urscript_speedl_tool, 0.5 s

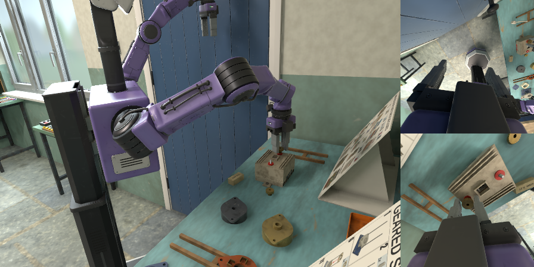R 262 447 905, 0 100 0, -91 0 -41, 32. L 39 40 1317, 0 100 0, 34 0 -94, 94. Base. Camera 543, -3 37 93, 100 8 0

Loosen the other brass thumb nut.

speedl(in_tool([0.000, 0.000, 0.000, 0.00, 0.01, -1.75]), a=5) # right
rq_move(255) # right
speedl(in_tool([0.000, 0.000, 0.000, 0.00, 0.00, 0.00]), a=5) # left
rq_move(0) # left
set_base([0.000, 0.000, 0.000])
